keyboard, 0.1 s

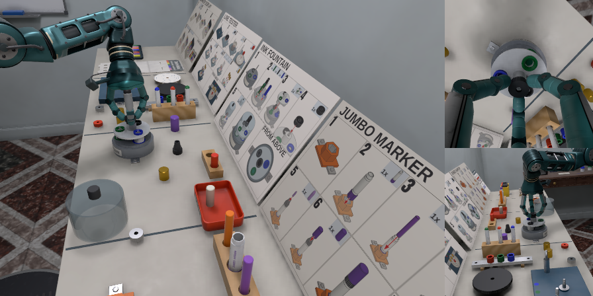R -236 419 773, 0 100 0, -32 0 95, 27, tips 0 -22 151, 19 11 152, -19 11 152. Camera 1361, 2 55 83, 100 -4 0

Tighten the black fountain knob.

> q9 z2
